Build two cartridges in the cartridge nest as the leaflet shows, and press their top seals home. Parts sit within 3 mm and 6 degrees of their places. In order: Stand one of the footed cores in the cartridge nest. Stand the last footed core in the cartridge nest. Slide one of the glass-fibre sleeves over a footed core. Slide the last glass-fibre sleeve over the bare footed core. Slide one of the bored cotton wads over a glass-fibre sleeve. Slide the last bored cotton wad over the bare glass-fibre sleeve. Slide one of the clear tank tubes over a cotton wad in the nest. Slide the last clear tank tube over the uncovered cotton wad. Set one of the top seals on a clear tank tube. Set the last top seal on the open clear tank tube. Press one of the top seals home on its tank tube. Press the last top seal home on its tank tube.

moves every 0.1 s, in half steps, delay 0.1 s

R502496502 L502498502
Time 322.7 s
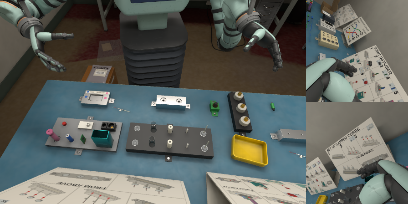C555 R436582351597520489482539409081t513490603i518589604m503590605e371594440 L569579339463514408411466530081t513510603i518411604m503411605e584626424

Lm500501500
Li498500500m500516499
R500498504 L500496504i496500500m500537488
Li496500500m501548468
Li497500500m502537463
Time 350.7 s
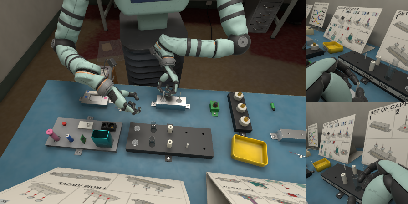C555 R486629338581556518521499402018t513518591i514561591m505537563e401620411 L507637355451560437421500561004t515473590i515449592m506464560e582611399

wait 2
Lm500500501
L502492504
L505482507e505490491
L511472507
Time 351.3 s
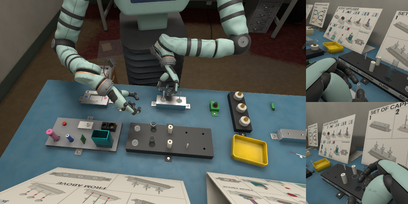C555 R486629338581556518521499402018t513518591i514561591m505537563e401620411 L507636355451560437421500561006t515474590i515447592m506464562e582610399

L522466497500504500500
L534466478500508502500
L548478450498514502500
L556494427496518502500
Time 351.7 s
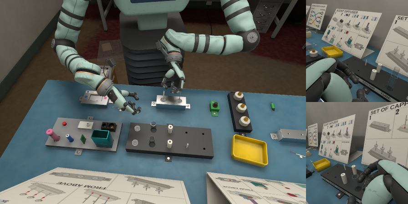C555 R486629338581556518521499402018t513518591i514561591m505537563e401620411 L512629351448560439424499565006t515474590i515447592m506464562e588606397

L554506417496520502500
L552514415498522502500
L548518414498522502500
L542522410496522502500
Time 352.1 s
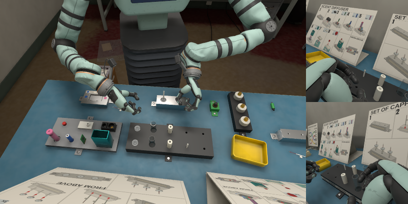C555 R486629338581556518521499402018t513518591i514561591m505537563e401620411 L523632333438558447435500576006t515474590i515447592m506464562e602599401

L537528409496522502500
L528534414498520502500
L511538422498516502500e470496467
L494534436498512502500e459498461
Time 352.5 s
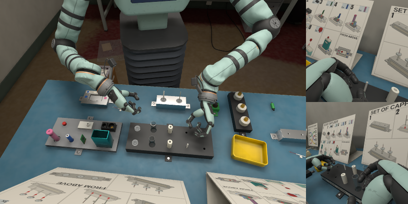C555 R486629338581556517521500402018t513518591i514561591m505537563e401620411 L529639313429556457448500585006t515474590i515447592m506464562e603596399

L481528462e460506471
L478520483
L483510492
L492504497
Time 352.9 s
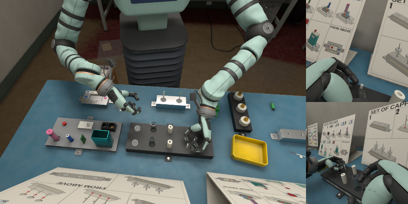C555 R486629338581556518521500402018t513518591i514561591m505537563e401620411 L525645305427555459451500587006t515474590i515447592m506464562e595596393

hold
hold
L498498502t500499500i500501500
L496498502t500495500i501505500
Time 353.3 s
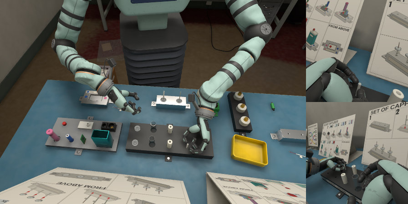C555 R486629338581556518521500402018t513518591i514561591m505537563e401620411 L524645305427555459451500587006t515474590i515447592m506464562e593597393

hold
Li501505500
Lt500498500
Lt500502500i500501500
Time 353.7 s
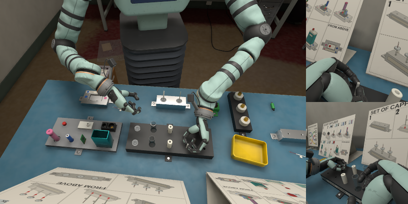C555 R486629338581556518521499402018t513518591i514561591m505537563e401620411 L524646305427555459451500587000t515470590i516452592m506464562e593597393

Lt500501499i500501499m500500499
Lt500499500m499500500
Lt500499500
Li500501500m500500499
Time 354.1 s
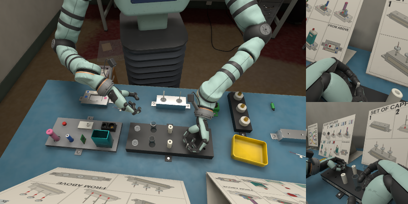C555 R486629338581556518521500402018t513518591i514561591m505537563e401620411 L524646305427555459451500587000t515470590i516453591m505464562e593597393

Lm500500498
hold
Li500501500
L500496502t500499500m500500499
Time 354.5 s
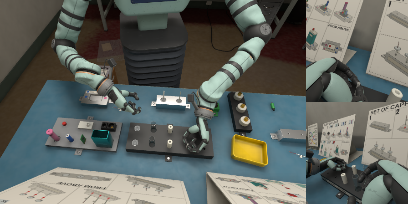C555 R486629338581556518521499402018t513518591i514561591m505537563e401620411 L524646305427555459451500587000t515470590i516454591m505464560e593597393

L500486502
L500472504i500501500
L500460516e519464490
L498452532e529452492
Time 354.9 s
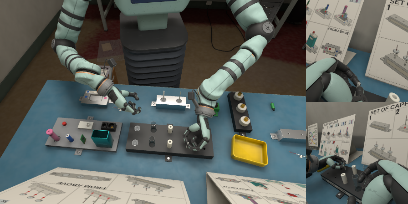C555 R486629338581556518521500402018t513518591i514561591m505537563e401620411 L524642305427555459451500587000t515469590i516454592m505464560e594595392

L497448559
L496448583i500501499
L496452597
L494458599
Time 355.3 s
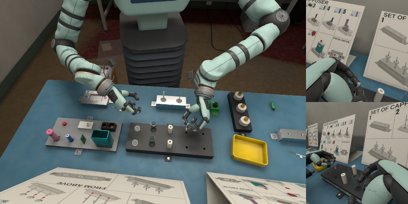C555 R486629338581556518522500402018t513518591i514561591m505537563e401620411 L524631320427555459451500587000t515469590i516455591m505464560e603587394

L492462600i500501500
L492466602
L494472597
L495478589
